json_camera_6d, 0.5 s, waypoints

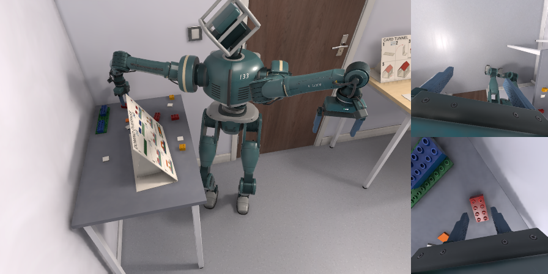R -514 -227 1617, 3 74 67, 25 -65 72, 49. L 437 -22 857, 3 74 67, -98 -11 16, 110. Base. Camera 947, -3 -74 -67
{"right": {"position": [-0.514, -0.227, 1.617], "rotation": [-0.969, -0.143, 0.202, 0.246, -0.653, 0.716], "gripper": 0.049}, "left": {"position": [0.437, -0.022, 0.857], "rotation": [-0.196, 0.662, -0.723, -0.980, -0.112, 0.163], "gripper": 0.110}, "base": [0.000, 0.000, 0.000]}

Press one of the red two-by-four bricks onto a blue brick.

{"right": {"position": [-0.515, -0.217, 1.628], "rotation": [-0.972, -0.142, 0.188, 0.235, -0.653, 0.720], "gripper": 0.049}, "left": {"position": [0.437, -0.022, 0.857], "rotation": [-0.196, 0.662, -0.723, -0.980, -0.112, 0.163], "gripper": 0.110}, "base": [0.000, 0.000, 0.000]}
